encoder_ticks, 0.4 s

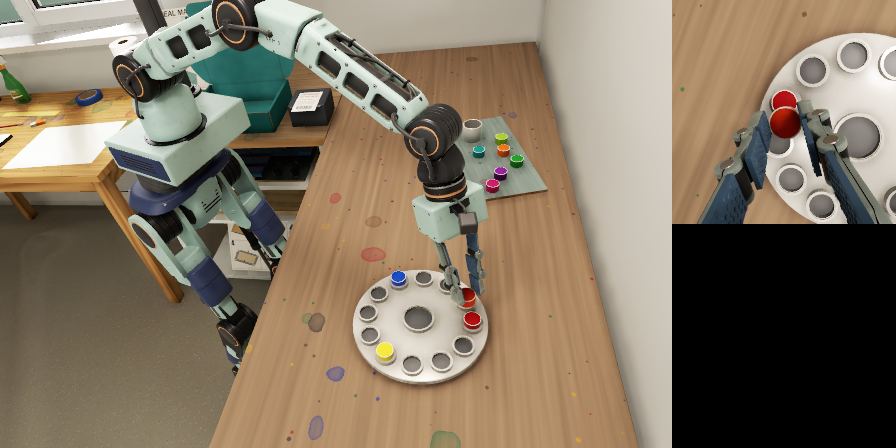R joints -1 64 -6 56 -4 45 33, 760 -66 106, 25 -15 -96, -52 -85 -1, 28. Torso joints 416. Base. Camera 928 -554 745, -49 56 -67, 83 52 -17
2040,2778,1979,2681,2003,2564,2420,28,416,0,0,2048

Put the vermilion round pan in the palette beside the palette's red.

2093,2859,1973,2553,2013,2604,2410,19,416,0,0,2048
